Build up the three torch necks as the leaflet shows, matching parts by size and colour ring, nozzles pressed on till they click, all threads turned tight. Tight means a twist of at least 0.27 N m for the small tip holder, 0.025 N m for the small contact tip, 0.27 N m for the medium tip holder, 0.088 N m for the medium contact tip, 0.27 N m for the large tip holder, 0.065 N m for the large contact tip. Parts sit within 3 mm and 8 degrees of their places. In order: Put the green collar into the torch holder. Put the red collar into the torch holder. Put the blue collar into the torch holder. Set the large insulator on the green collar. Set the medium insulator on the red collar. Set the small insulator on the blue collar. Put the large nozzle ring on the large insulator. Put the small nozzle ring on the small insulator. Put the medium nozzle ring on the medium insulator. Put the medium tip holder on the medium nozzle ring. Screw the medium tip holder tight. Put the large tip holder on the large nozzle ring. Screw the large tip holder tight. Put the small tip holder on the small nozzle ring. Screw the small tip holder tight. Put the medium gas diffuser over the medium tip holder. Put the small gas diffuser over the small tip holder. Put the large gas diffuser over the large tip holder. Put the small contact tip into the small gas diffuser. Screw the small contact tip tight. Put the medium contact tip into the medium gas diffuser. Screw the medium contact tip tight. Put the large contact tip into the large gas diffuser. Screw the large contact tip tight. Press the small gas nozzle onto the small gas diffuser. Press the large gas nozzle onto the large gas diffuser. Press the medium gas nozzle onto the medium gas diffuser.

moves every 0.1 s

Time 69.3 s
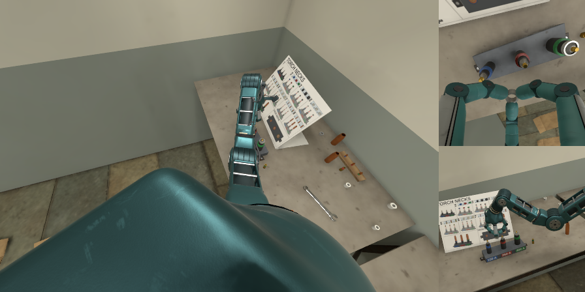C558 R537641381500600498447499415014t500485636i513508636m487508636e519614308

R505510537502499500500
R503513522502499500500
R502510510
hold
hold
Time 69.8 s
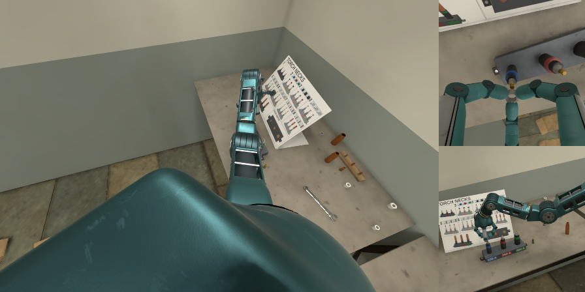C558 R538645392500600500449500414014t500485636i513508636m487508636e520605314

hold
hold
hold
R501506500
R501513500
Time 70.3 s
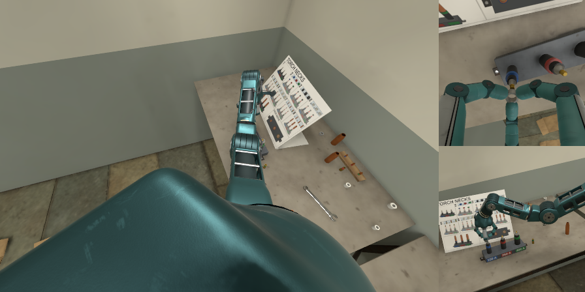C558 R539647392500600500449500414014t500485636i513508636m487508636e520606314

R500518500
R500519500t500502499i497498498m503498498
R500515500t500501500i499499500m501499500
R500509500t500499500i501500500m499500500
R500503500t500499500i501501500m499501500
